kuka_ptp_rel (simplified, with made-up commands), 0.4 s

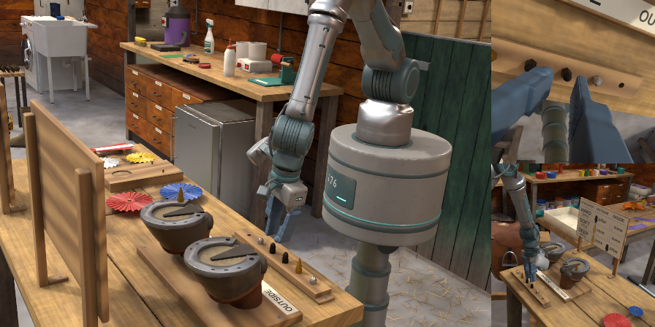R joints -28 43 116 -21 26 -142, 460 186 57, 3 -17 -99, 17 -97 17, 24. Torso joints 341. Base. Camera 1004 1180 622, -40 -85 -34, -91 40 5

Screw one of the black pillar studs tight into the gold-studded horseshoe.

PTP_REL {A1 0.49, A2 3.71, A3 -0.66, A4 -2.50, A5 -2.61, A6 2.78}
